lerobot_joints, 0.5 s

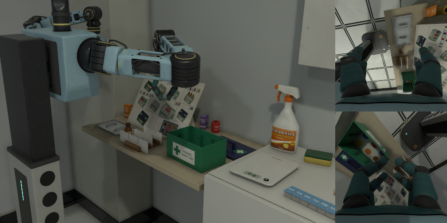R joints 77 70 -67 135 -86 100 108, 343 -228 281, 0 0 -100, -73 68 0, 15, tips 19 -16 131, 19 15 131, -19 15 131, -19 -15 131. L joints 110 73 -87 132 -71 102 52, 337 240 352, 0 0 -100, 98 -18 0, 112, tips 19 66 131, 19 -66 131, -19 -66 131, -19 66 131. Torso joints 773. Base. Camera -615 -1256 669, 65 69 -31, 73 -69 0
{"right_j1.pos": 76.9, "right_j2.pos": 70.3, "right_j3.pos": -67.4, "right_j4.pos": 135.1, "right_j5.pos": -85.8, "right_j6.pos": 100.3, "right_j7.pos": 107.6, "right_grip.pos": 13, "right_thumb_x.pos": 18.6, "right_thumb_y.pos": -15.6, "right_thumb_z.pos": 131.2, "right_index_x.pos": 18.6, "right_index_y.pos": 15.3, "right_index_z.pos": 131.2, "right_middle_x.pos": -18.6, "right_middle_y.pos": 15.5, "right_middle_z.pos": 131.1, "right_ring_x.pos": -18.6, "right_ring_y.pos": -15.4, "right_ring_z.pos": 131.1, "left_j1.pos": 109.8, "left_j2.pos": 72.5, "left_j3.pos": -86.7, "left_j4.pos": 132.2, "left_j5.pos": -70.5, "left_j6.pos": 101.9, "left_j7.pos": 51.7, "left_grip.pos": 100, "left_thumb_x.pos": 18.6, "left_thumb_y.pos": 66.1, "left_thumb_z.pos": 131.0, "left_index_x.pos": 18.6, "left_index_y.pos": -66.1, "left_index_z.pos": 131.0, "left_middle_x.pos": -18.6, "left_middle_y.pos": -66.1, "left_middle_z.pos": 131.0, "left_ring_x.pos": -18.6, "left_ring_y.pos": 66.1, "left_ring_z.pos": 131.0, "t1.pos": 772.8, "forward.pos": 0.0, "left.pos": 0.0, "turn_left.pos": 0.0}

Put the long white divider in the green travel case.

{"right_j1.pos": 68.0, "right_j2.pos": 45.4, "right_j3.pos": -81.0, "right_j4.pos": 129.5, "right_j5.pos": -106.2, "right_j6.pos": 94.5, "right_j7.pos": 101.0, "right_grip.pos": 14, "right_thumb_x.pos": 18.6, "right_thumb_y.pos": -15.1, "right_thumb_z.pos": 131.3, "right_index_x.pos": 18.6, "right_index_y.pos": 15.8, "right_index_z.pos": 131.2, "right_middle_x.pos": -18.6, "right_middle_y.pos": 15.1, "right_middle_z.pos": 131.2, "right_ring_x.pos": -18.6, "right_ring_y.pos": -15.1, "right_ring_z.pos": 131.2, "left_j1.pos": 109.8, "left_j2.pos": 72.6, "left_j3.pos": -86.7, "left_j4.pos": 132.3, "left_j5.pos": -70.5, "left_j6.pos": 101.9, "left_j7.pos": 51.8, "left_grip.pos": 100, "left_thumb_x.pos": 18.6, "left_thumb_y.pos": 66.1, "left_thumb_z.pos": 131.0, "left_index_x.pos": 18.6, "left_index_y.pos": -66.1, "left_index_z.pos": 131.0, "left_middle_x.pos": -18.6, "left_middle_y.pos": -66.1, "left_middle_z.pos": 131.0, "left_ring_x.pos": -18.6, "left_ring_y.pos": 66.2, "left_ring_z.pos": 131.0, "t1.pos": 772.8, "forward.pos": 0.0, "left.pos": -0.1, "turn_left.pos": 0.0}
